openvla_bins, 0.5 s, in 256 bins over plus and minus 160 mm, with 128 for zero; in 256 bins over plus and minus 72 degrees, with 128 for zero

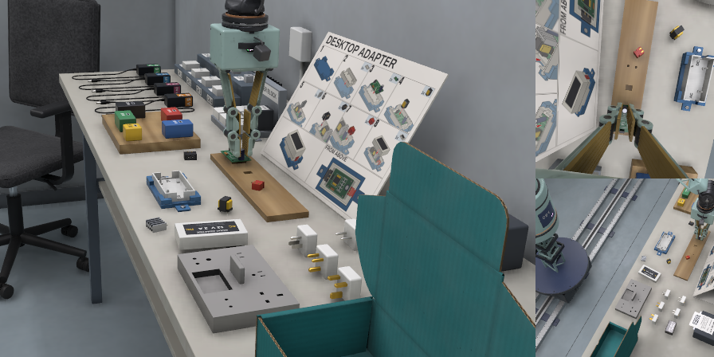R -54 -71 1510, -4 93 35, -93 9 -35, 12. Camera 525, 4 -93 -35

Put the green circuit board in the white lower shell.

126 120 121 128 128 128 10
